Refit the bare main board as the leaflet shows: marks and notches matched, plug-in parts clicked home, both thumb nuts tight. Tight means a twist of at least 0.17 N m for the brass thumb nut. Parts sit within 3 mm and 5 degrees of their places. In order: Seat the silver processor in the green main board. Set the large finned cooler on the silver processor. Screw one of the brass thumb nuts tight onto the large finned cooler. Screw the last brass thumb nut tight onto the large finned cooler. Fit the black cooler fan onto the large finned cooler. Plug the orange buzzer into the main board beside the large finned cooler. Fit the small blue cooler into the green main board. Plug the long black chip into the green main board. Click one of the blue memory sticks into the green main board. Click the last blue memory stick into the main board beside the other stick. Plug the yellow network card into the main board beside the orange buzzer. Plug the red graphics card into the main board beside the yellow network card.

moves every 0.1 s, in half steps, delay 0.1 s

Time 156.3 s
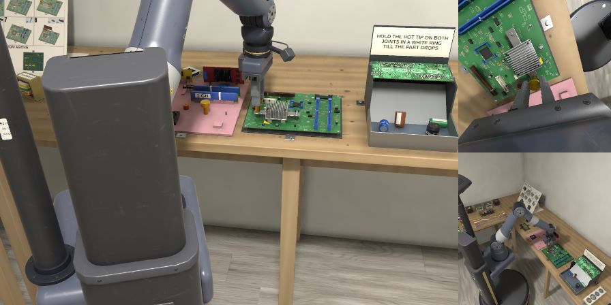C533 R514654538500600500449500414023e482538483

R499500499500620500500
R499500499500620500500
R499500499500618500500
R500500500500610500500
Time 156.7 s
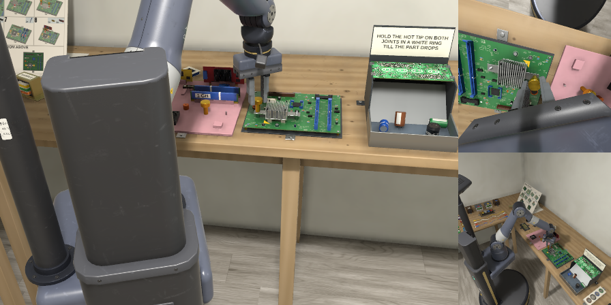C533 R514654538500600499401500486023e482538484

R500500500500568500500
R500500500500524500500
hold
hold
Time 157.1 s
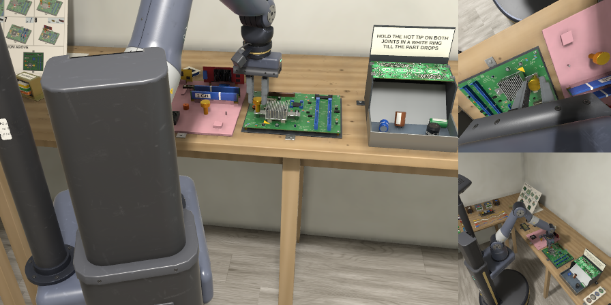C533 R514654538500600499404501528023e482538484

R500500500500450500510
R500500500500400500509
R499500499500384500500
R499498499500382500500
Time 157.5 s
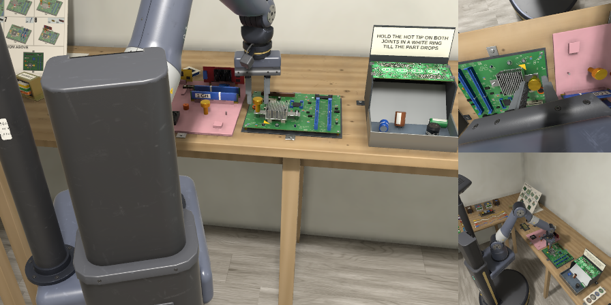C533 R514654538500600499402500480032e482538484

R500498500499384501500
R500498500499380501500
R499500499500380500500
R499500499501380501500
